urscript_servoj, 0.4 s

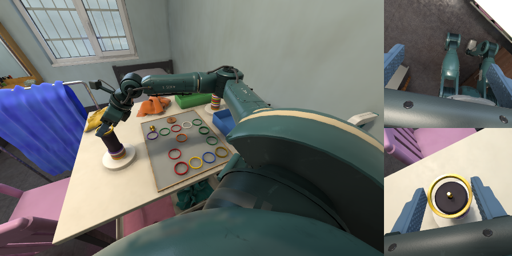R joints 89 51 -88 101 -91 46 0, 565 -127 184, 46 54 -71, 77 -64 0, 60. L joints -18 136 45 112 136 -89 47, 351 225 343, 0 0 -100, 0 -100 0, 110. Torso joints 353. Base. Head -50 41. Camera 84 -64 490, 49 -58 -65, -76 -65 0
servoj([1.5546, 0.8831, -1.5398, 1.7546, -1.5807, 0.8080, -0.0022]) # right
rq_move(117) # right
servoj([-0.3203, 2.3674, 0.7903, 1.9544, 2.3790, -1.5485, 0.8228]) # left
rq_move(0) # left
set_torso([0.353])
set_base([0.000, 0.000, 0.0000])
set_head([-0.8675, 0.7111])

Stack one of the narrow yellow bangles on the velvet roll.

servoj([1.4390, 0.8758, -1.5774, 1.7389, -1.6715, 0.6969, -0.0071]) # right
rq_move(140) # right
set_base([0.000, 0.000, -0.0001])
